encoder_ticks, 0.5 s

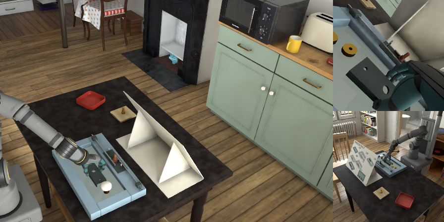R joints 104 -33 80 139 87 40 -85, 414 -62 772, 0 0 -100, 100 0 0, 42, tips 13 12 104, 20 66 105, 6 66 105. Torso joints 373. Base. Camera 7 -1019 1851, 50 63 -59, 81 -58 8
3230,1673,2957,3631,3044,2506,1085,42,13,12,104,20,66,105,6,66,105,373,0,0,2048

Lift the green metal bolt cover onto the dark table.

3175,1640,2864,3604,2961,2566,1170,50,13,7,105,21,71,105,6,71,105,373,0,0,2048
